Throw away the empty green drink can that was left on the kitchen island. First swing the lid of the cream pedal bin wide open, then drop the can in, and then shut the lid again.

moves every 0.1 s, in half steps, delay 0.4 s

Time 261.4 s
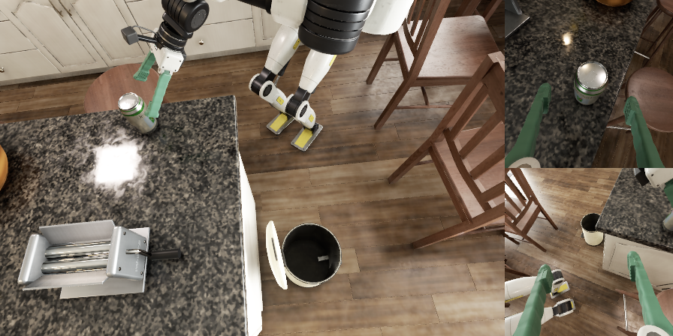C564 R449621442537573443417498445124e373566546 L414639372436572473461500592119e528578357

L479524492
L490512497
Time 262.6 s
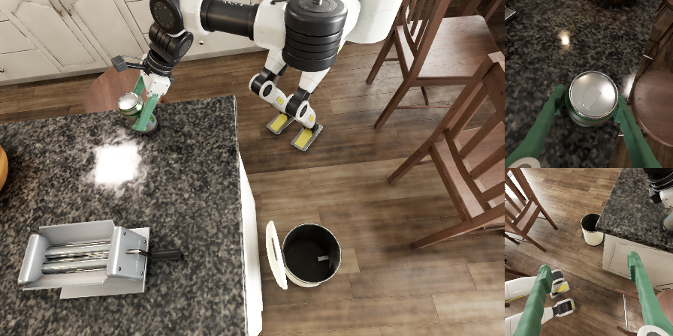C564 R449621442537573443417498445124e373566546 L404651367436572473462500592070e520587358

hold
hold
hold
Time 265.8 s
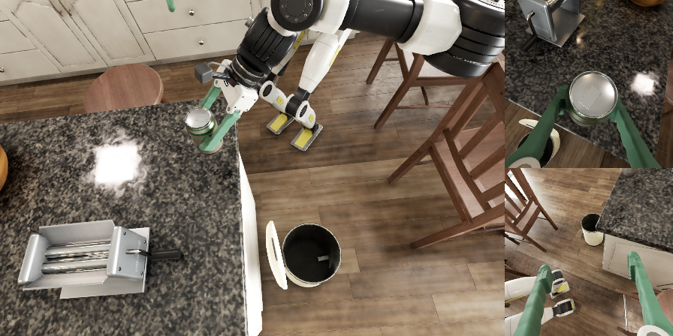C564 R449621442537573442417498445124e373567546 L461632335435572474462500593063e583586346

L593516447500498500500
L593528447501496498500
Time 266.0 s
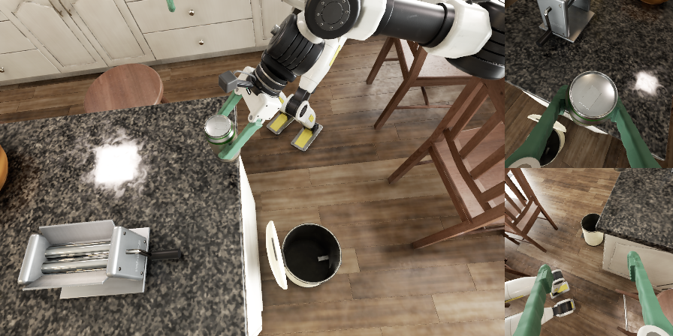C564 R449621442537573442417498445124e373567546 L469632331436572474462500593063e593589347

L589538450501496498500
L584550451500494500500
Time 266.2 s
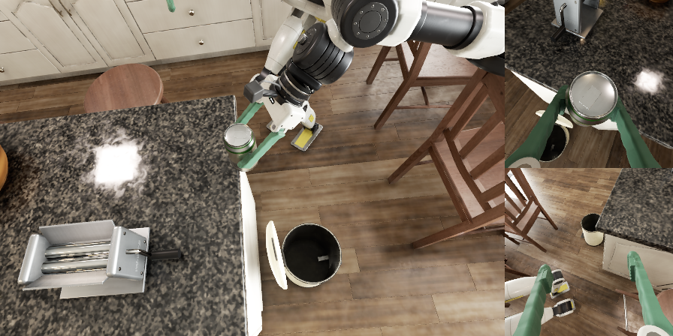C564 R449621442537573442417498445124e373567546 L483632323435572474463500593063e604592350

L576560456500492500500
L569574461498490499500
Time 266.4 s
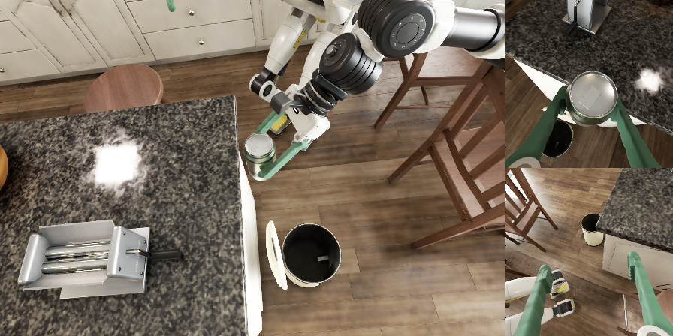C564 R449621442537573442417498445124e373567546 L493633318435572474462500593063e612595354

L559584465498488499500
L549592471500486500500
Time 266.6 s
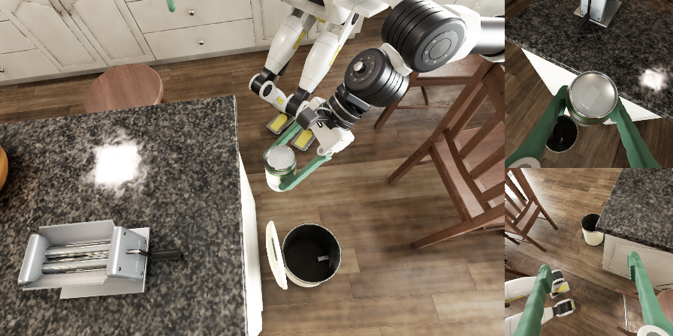C564 R449621442537573443417498445124e373567546 L501636313436572473461500592063e619599357

L539598476500486500500
L531604483500486500500
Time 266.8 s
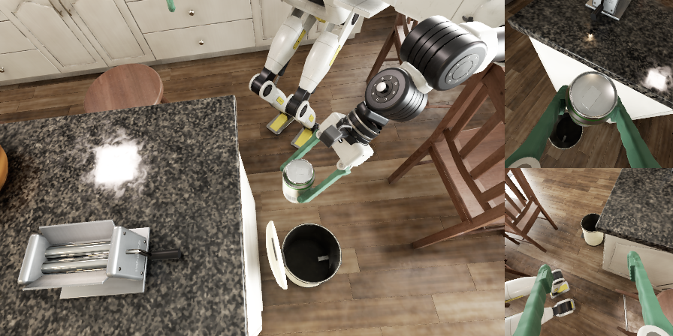C564 R449621442537573443417498445124e373567546 L512644307437572471458499591063e625603361

L523606488500486500500
L518606489500486500500
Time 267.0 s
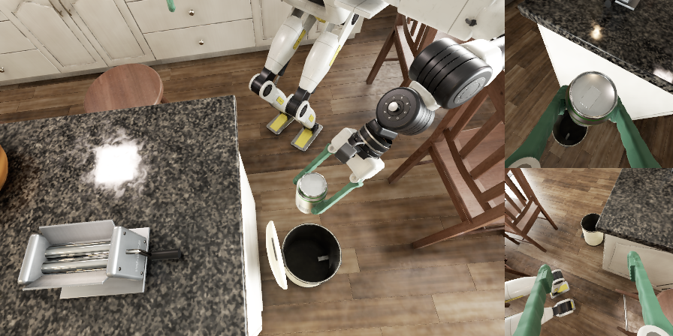C564 R449621442537573443417498445124e373566546 L517651304438572469456500590063e630606364

L515606490499486502500
L514608492497486501500
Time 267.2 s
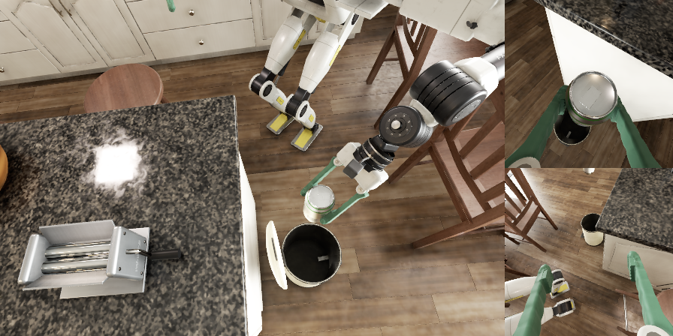C564 R449621442537573443417498445124e373566546 L523665300440572465450500587063e633608366

L513610494498484499500
L510608494500482500500e473516475
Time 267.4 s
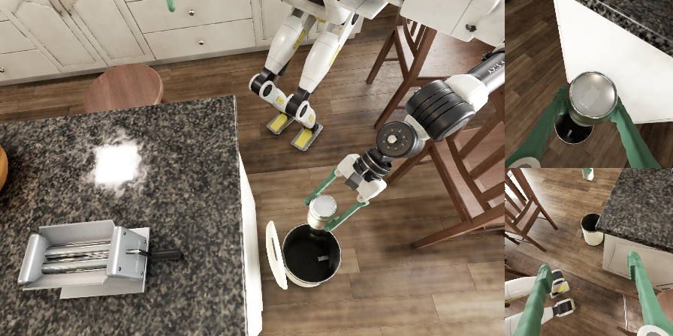C564 R449621442537573443417498445124e373566546 L525673299442572463446500584063e634610367

L507608495499482502500e465518473
L509612492499480502500e456524468
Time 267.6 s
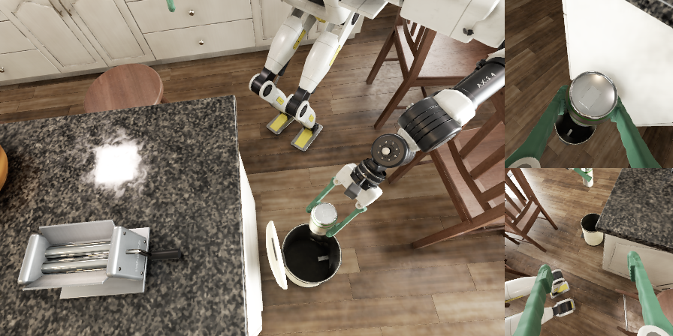C564 R449621442537573443417498445124e373566546 L527685298444573460442500582063e633612367

L509614496500480500500
L506608497500480500500
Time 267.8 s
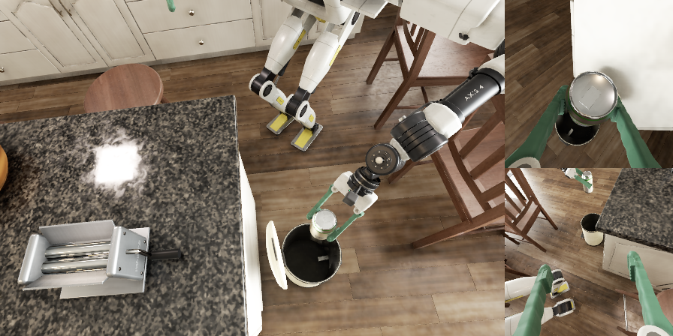C564 R449621442537573443417498445124e373566546 L529701297447573456436500577063e631614365

L505610499500480500500
L503610499500478500500
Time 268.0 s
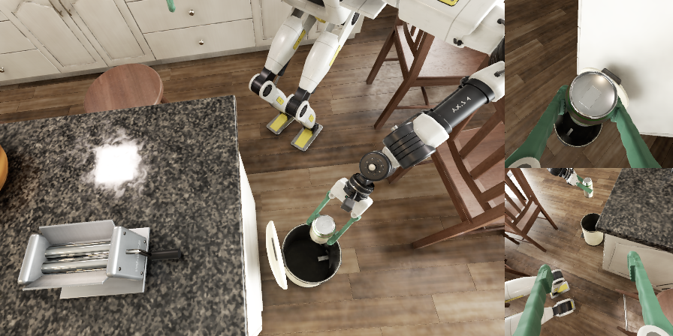C564 R449621442537573443417498445124e373567546 L530712296450572453431500573063e628615362

L503610499500476500500
L500610500498476499500
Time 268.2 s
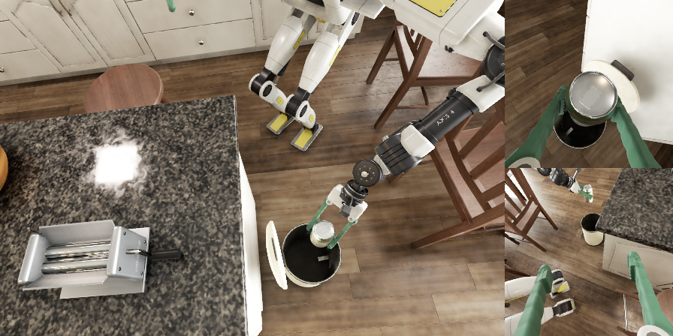C564 R449621442537573443417498445124e373567546 L531722296452572450427500569063e622619359

L500610500498476499500e423576493
L499610502500476500500e423580502
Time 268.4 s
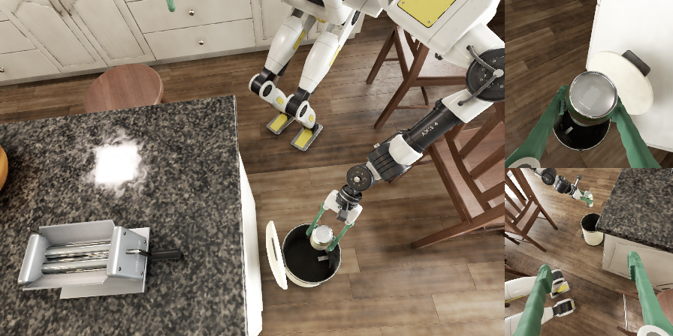C564 R449621442537573443417498445124e373567546 L532737295457573446421500562063e616625356

L499610502500476500500e426586513
L499610502500474500500e426590524
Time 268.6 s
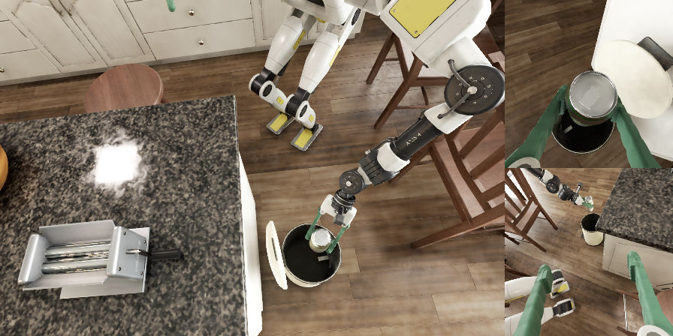C564 R449621442537573443417498445124e373567546 L533749295462573443416500554063e609632353

L499606502500474500500e427592534
L501592503500478500500e434582538
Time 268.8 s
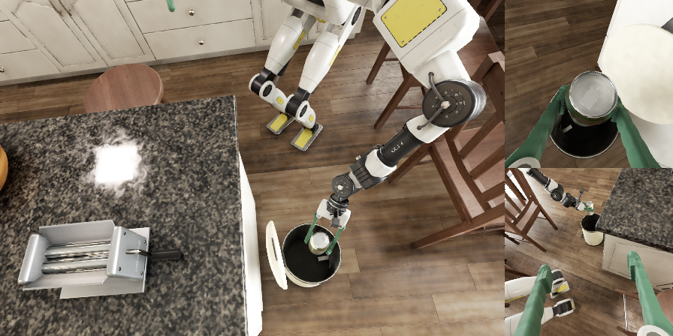C564 R449621442537573443417498445124e373567546 L533761294468572439412500547063e601640353

L501578503501482498500
L499556502501486498500
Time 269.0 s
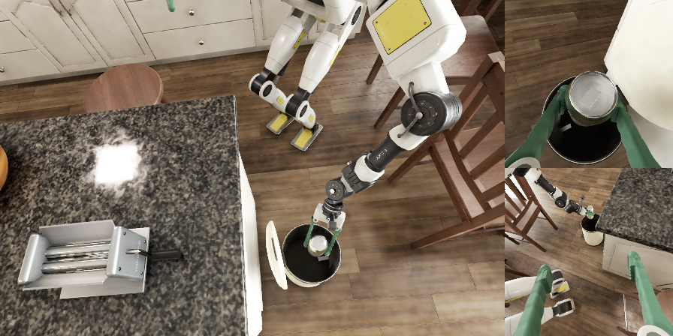C564 R449621442537573443417498445124e373567546 L533773294473572436408500539063e593650354

L498536503500490500500
L500518504
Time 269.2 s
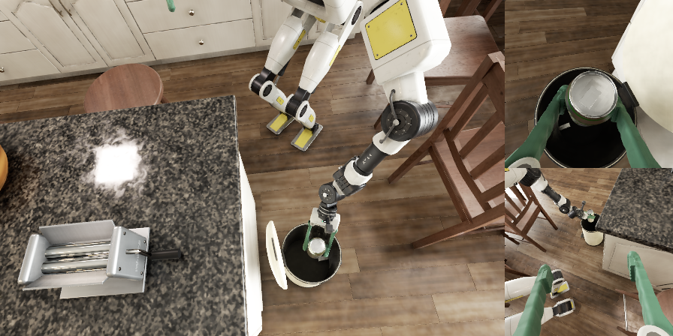C564 R449621442537573443417498445124e373566546 L534785294479572434405500530063e585660357

hold
hold
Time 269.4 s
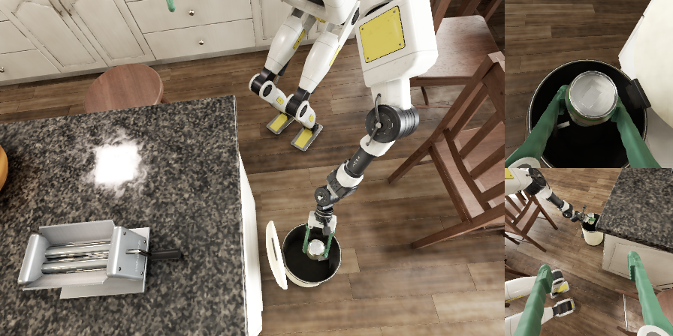C564 R449621442537573443417498445124e373566546 L534794294484572433403500523063e578667362

L498500499500500500536
hold
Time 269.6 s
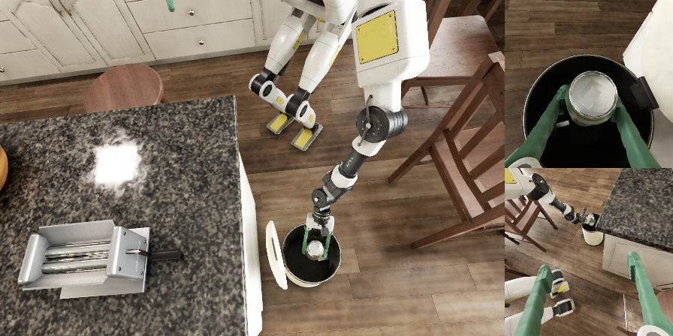C564 R449621442537573443417498445124e373566546 L534798294486573433402500520063e575672365

L500500500
hold
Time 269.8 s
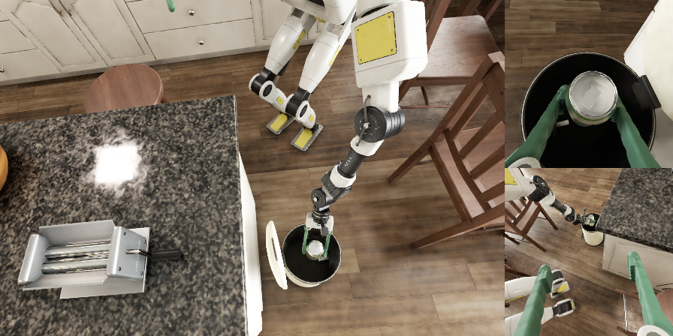C564 R449621442537573443417498445124e373566546 L534799295487572432402500519063e574672365

hold
hold
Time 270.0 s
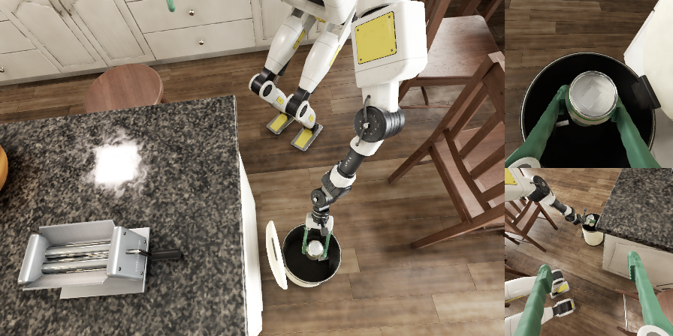C564 R449621442537573443417498445124e373566546 L534799294486572432402500519063e574672365

L500498500
L500484500502500501500
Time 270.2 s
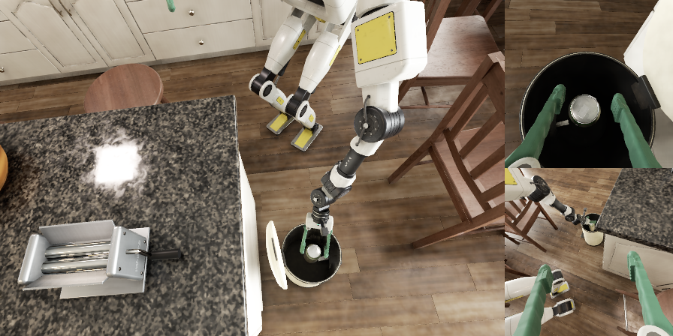C564 R449621442537573443417498445124e373567546 L534799294486572432402500519085e574672365

L500464500504498505500
L496440500508496509500
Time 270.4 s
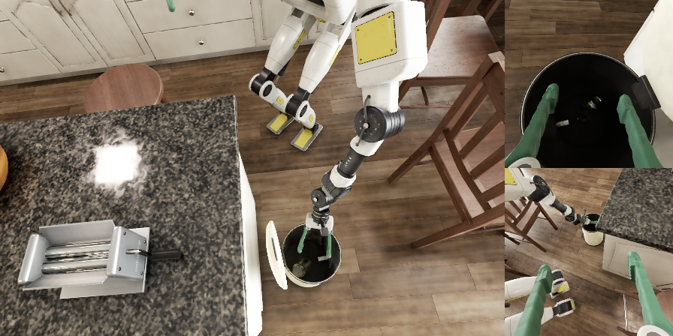C564 R449621442537573443417498445124e373567546 L534799294486572432402500519099e574672365

L494422499512496511493
L488408497516494516500
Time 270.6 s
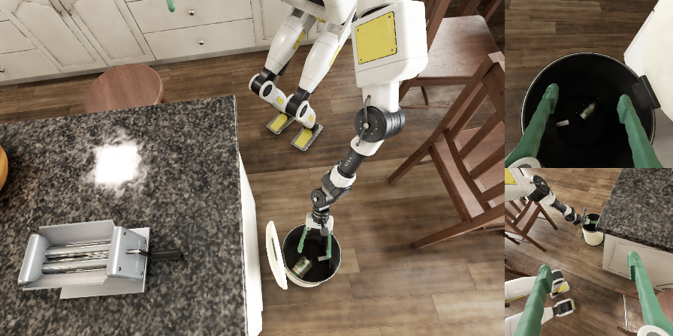C564 R449621442537573443417498445124e373567546 L534798295486573432402500519099e574672365

L480400498520492521488e565416468
L476396498523492525500e561418475
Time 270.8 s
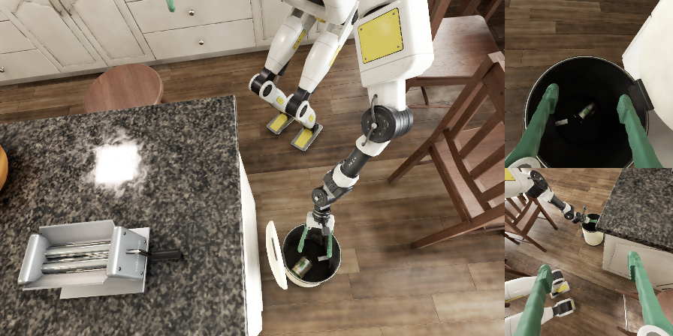C564 R449621442537573443417498445124e373567546 L534795295486573433402498518099e578669362

L476398498523492525494
L476398498523492525500
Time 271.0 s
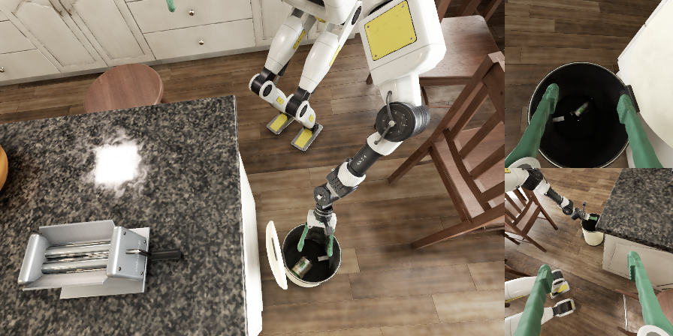C564 R449621442537573443417498445124e373567546 L533784294483576437402491516098e584661358

L475396499523492525495
L473396498524492523500
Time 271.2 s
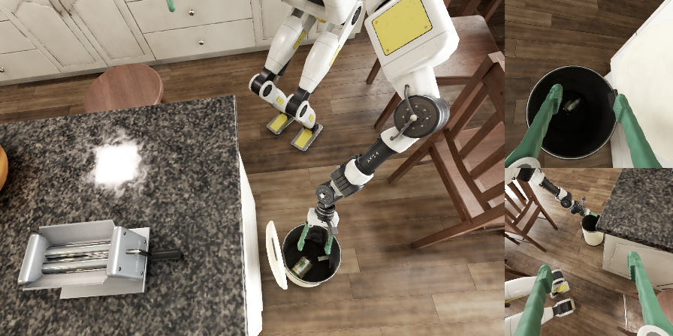C564 R449621442537573443417498445124e373567546 L530772294479579442402482511087e592652355

L470400496524490523496
L453410494524492523500e510460494
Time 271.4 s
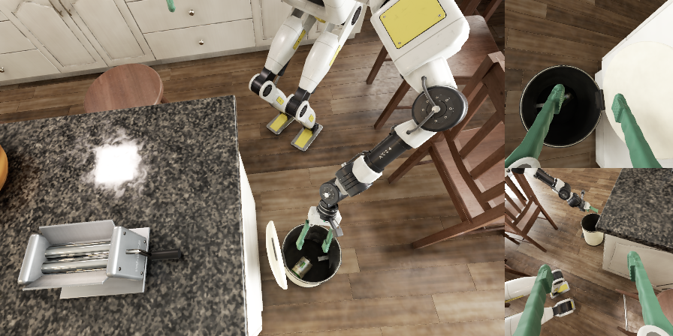C564 R449621442537573443417498445124e373567546 L528761294473581448404472506081e598644353

L434426490520494521500e486474488
L424454488514494515500e463494483
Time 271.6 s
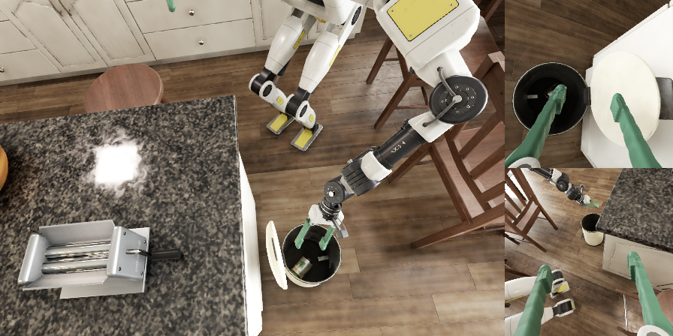C564 R449621442537573443417498445124e373567546 L525749294467582453407463501076e604637353

L424480488509496508500
L441494491504498505500
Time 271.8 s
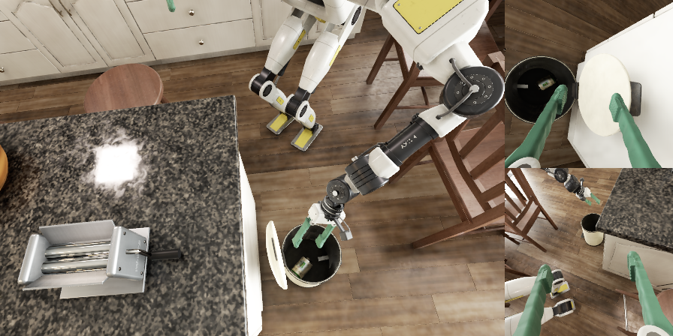C564 R449621442537573443417498445124e373567546 L523741294463582457410457495072e608632353

L462500494
L481500496502500501500
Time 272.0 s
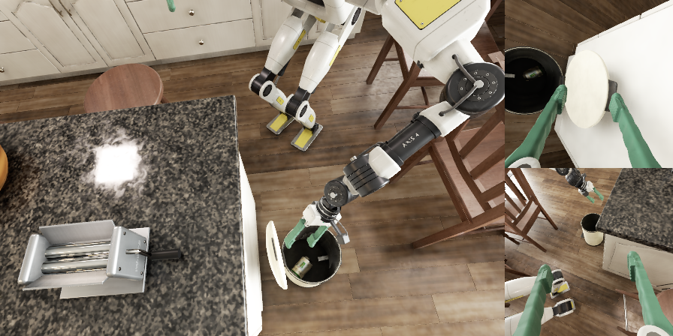C564 R449621442537573443417498445124e373567546 L513731292456582463415449489072e607629352

hold
hold
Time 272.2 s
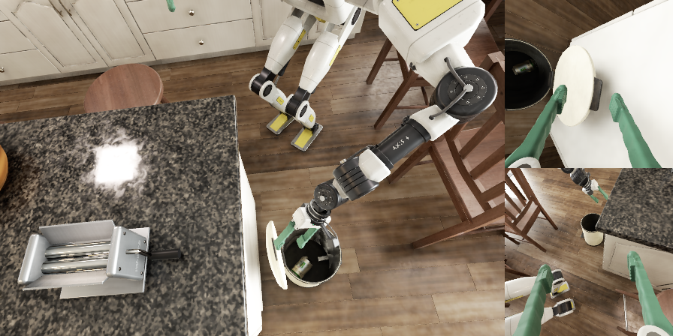C564 R449621442537573443417498445124e373566546 L505730291454582465416447486072e601630350

hold
L494514499500500500491
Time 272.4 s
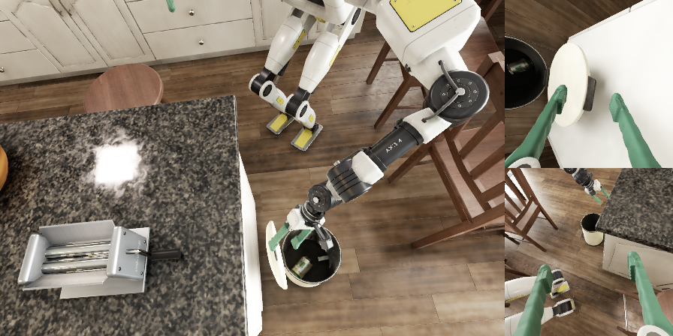C564 R449621442537573443417498445124e373566546 L502730291454582466416447486072e598631349

L485528498500500500480
L479540497
L477544496498500499477
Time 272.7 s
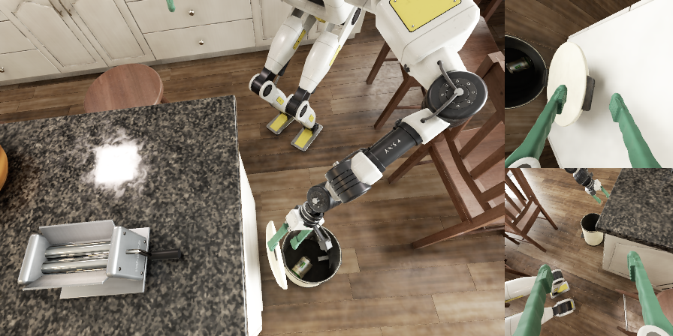C564 R449621442537573443417498445124e373567546 L502730291454582466417447485072e597631349

L479538497
L487528499499500502494
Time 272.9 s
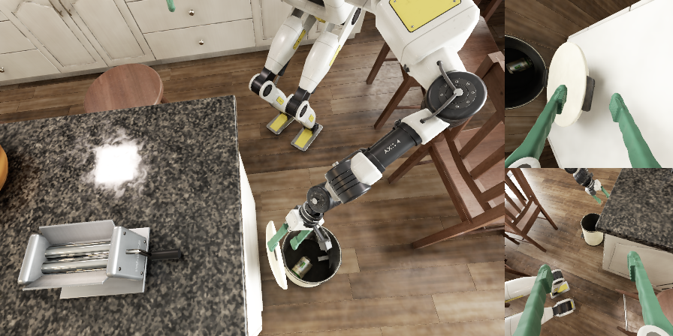C564 R449621442537573443417498445124e373567546 L501731290454582466417447485072e596632348

L503512499
L520502502499498502494
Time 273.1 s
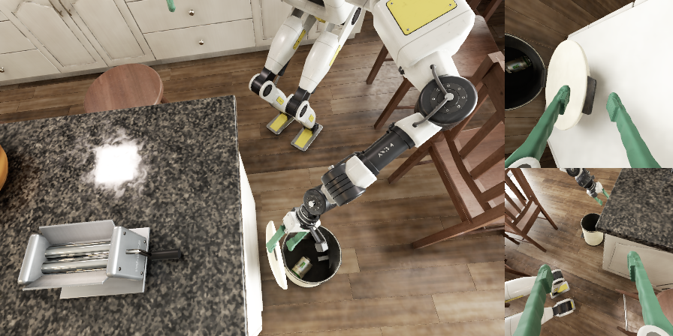C564 R449621442537573443417498445124e373566546 L499735290454582466416447485056e593634348

L532498505
L540500507499500502497
